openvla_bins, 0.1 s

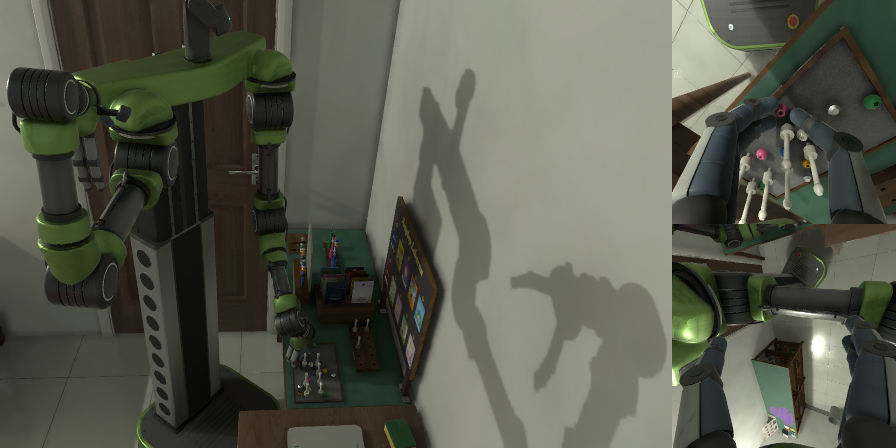R -438 -136 1008, -7 50 86, 4 87 -50, 126, tips 0 -75 146, 12 74 147, -12 74 147. L -126 461 1826, -14 82 56, 67 -34 66, 13, tips 0 15 145, 12 -15 147, -12 -15 147. Base. Camera 2165, 9 -82 -56

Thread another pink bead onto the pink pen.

128 128 128 128 128 128 255 128 128 128 128 128 128 128 128 128 128 128 128 128 128 128 26 128 128 128 128 128 128 128 128 128 128 128 128
